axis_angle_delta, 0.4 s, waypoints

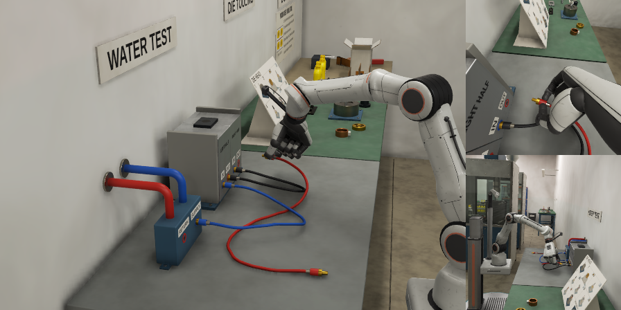R 593 -479 76, 49 9 -87, -32 -90 -28, 0, tips 24 52 154, 26 82 156, 9 65 89, -15 61 80, -31 59 72. Base. Camera 403 1317 777, 16 -92 -35, -99 -17 -2

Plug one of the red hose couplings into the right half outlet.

position: 4.2 0.1 -2.4; rotation: 0.20 -0.05 0.98 13.8; gripper: 0.0; thumb: 0.2 1.4 -0.6; index: 0.2 -1.5 -0.8; middle: 0.0 0.0 0.0; ring: 0.0 0.0 0.0; little: 0.1 0.0 0.1
base: 0.0 0.0 0.0
